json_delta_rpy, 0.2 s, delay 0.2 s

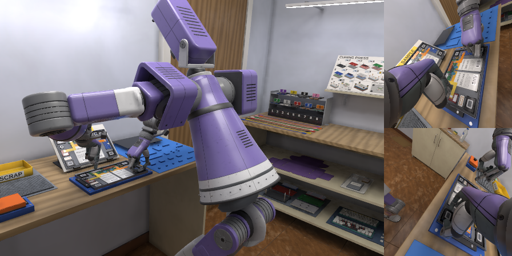R 328 62 821, -2 -10 -99, -2 99 -10, 17, tips 17 24 107, 17 68 108, 6 45 66, -10 41 59. L 372 246 877, 0 0 -100, -71 71 0, 0, tips 21 -44 80, 18 -48 125, 7 -43 74, -10 -40 66. Base. Camera -573 756 1316, 64 -72 -25, -74 -67 5

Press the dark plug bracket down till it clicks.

{"right": {"position": {"x": 0.2, "y": -0.4, "z": -0.6}, "thumb": {"thumb_x": -0.1, "thumb_y": -2.7, "thumb_z": 1.4}, "index": {"index_x": -0.3, "index_y": 5.1, "index_z": 1.6}}}
